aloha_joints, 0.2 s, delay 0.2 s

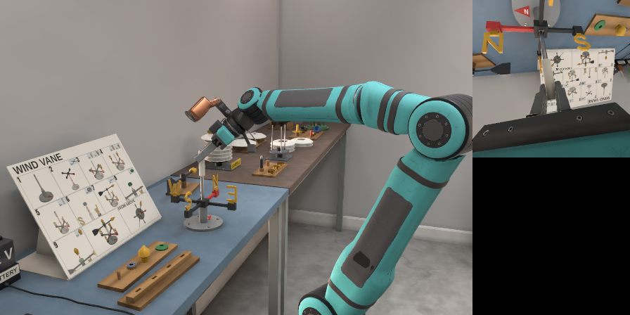R joints 21 -30 126 42 54 -62, 482 -29 1014, 67 33 -67, -44 90 0, 16. Camera -247 1070 1340, 47 -85 -24, -88 -48 -1
[0.358, -0.528, 2.205, 0.725, 0.950, -1.088, 0.15]

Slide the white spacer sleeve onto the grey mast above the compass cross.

[0.359, -0.516, 2.322, 0.792, 0.861, -1.194, 0.00]
